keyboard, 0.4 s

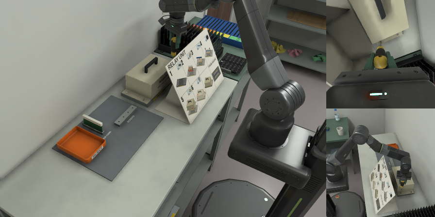R 95 735 1281, 0 100 0, -65 0 76, 31. Base. Camera 934, 4 68 74, 100 -5 0

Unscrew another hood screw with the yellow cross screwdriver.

> w1 e45 l1 x9
